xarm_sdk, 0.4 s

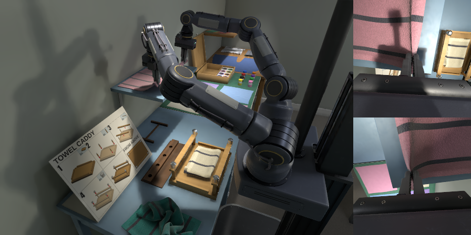R 590 -360 397, 9 0 -100, 100 0 9, 5. L 588 -35 397, 8 -17 -98, -100 1 -9, 4. Base. Camera 125 781 794, 34 -77 -54, -91 -41 0
right.set_servo_cartesian([589.8, -359.6, 397.0, 174.9, 0.1, 90.1])
right.set_gripper_position(40)
left.set_servo_cartesian([588.2, -34.8, 397.3, -175.0, -10.0, -91.5])
left.set_gripper_position(28)
base.move(0.0, 0.0, 0.0)

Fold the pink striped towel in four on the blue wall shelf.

right.set_servo_cartesian([569.9, -360.1, 455.6, 164.6, 0.0, 90.1])
right.set_gripper_position(52)
left.set_servo_cartesian([567.9, -34.5, 455.6, -164.9, -9.4, -93.2])
left.set_gripper_position(5)
base.move(-0.1, 0.1, 0.0)
